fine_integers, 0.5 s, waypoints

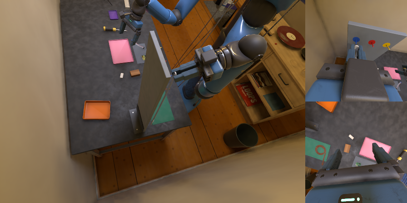R 572 -1 304, 33 17 -93, 61 -79 7, 94. L 455 463 600, 91 11 -40, 12 -99 1, 12. Camera 625 706 978, -19 -38 -90, -98 14 15
57155,-56,30392,-28628,-9940,-5840,9400,45537,46264,59997,-25716,-1643,-16870,1189

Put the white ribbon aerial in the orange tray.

57143,-53,30393,-28627,-9938,-5842,9400,44506,36060,60260,-29692,2981,-20118,451
